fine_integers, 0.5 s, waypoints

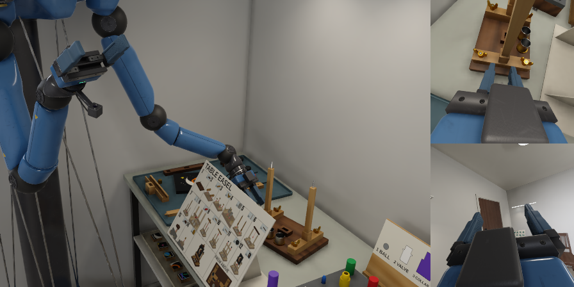R 528 -278 765, 80 -11 59, -14 -99 0, 94. L 565 432 80, 75 -22 -62, -27 -96 1, 32. Base. Camera 1155 -905 943, -46 79 -40, 86 52 3
52809,-27813,76489,13643,-959,26841,9400,56460,43223,7963,26873,-3683,13044,3201,0,0,0

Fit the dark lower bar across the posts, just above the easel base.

52757,-27815,76506,13642,-961,26842,9400,40757,50894,7784,28081,2536,8007,3201,16,-8,-3
